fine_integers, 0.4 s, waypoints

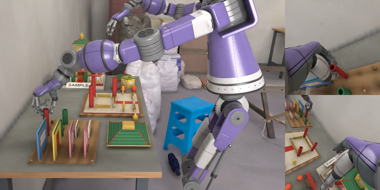R 495 -319 1108, 0 0 -100, 77 64 1, 96, tips 15 -12 123, 21 106 124, 4 106 125, -13 107 122. L 666 326 891, 0 0 -100, -91 -42 0, 18, tips 15 -28 124, 24 -63 126, 6 -61 125, -10 -40 66. Base. Camera 224 1347 1346, 7 -94 -33, -99 -9 5
49512,-31932,110801,13314,28442,83,9600,1502,-1209,12305,2110,10570,12422,396,10637,12530,-1254,10676,12160,66598,32637,89094,26458,-16931,-13,1811,1523,-2846,12415,2396,-6264,12550,592,-6051,12504,-1037,-4009,6629,0,0,0

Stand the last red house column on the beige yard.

49493,-31919,110829,13495,28407,34,9600,1492,-1200,12307,2112,10562,12425,393,10631,12533,-1256,10666,12164,66643,32696,88803,26346,-17030,-26,96,1525,-3311,12339,2320,-5871,12481,590,-5699,12432,-1037,-4009,6529,-27,5,1
